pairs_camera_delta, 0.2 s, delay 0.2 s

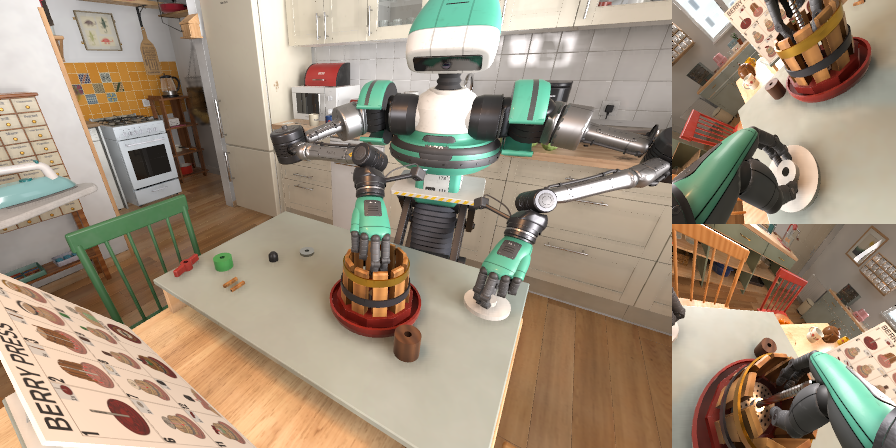R 84 82 658, -1 90 43, -1 43 -90, 29, tips 15 25 124, 24 69 125, 6 69 125, -10 41 65, -22 40 58. L 332 157 688, 2 89 45, 72 -33 61, 27, tips 15 -27 124, 24 -68 125, 6 -69 125, -10 -43 56, -22 -42 51. Base. Camera 595, -3 -89 -45

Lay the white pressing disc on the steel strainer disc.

R: position x=-1 y=-34 z=-18 grip=-1 thumb thumb_x=+0 thumb_y=+0 thumb_z=+0 index index_x=+0 index_y=+0 index_z=+0 middle middle_x=+0 middle_y=+0 middle_z=+0 ring ring_x=+0 ring_y=+0 ring_z=+1 little little_x=+1 little_y=+0 little_z=+1 | L: position x=-22 y=-41 z=-20 rotation rx=+0.1 ry=+1.4 rz=+0.6 grip=-14 thumb thumb_x=+1 thumb_y=-7 thumb_z=-2 index index_x=-1 index_y=+3 index_z=-1 middle middle_x=+0 middle_y=+5 middle_z=-1 ring ring_x=+0 ring_y=+0 ring_z=+1 little little_x=+0 little_y=+0 little_z=+0 | base forward=+0 left=+0 turn_left=+0.0
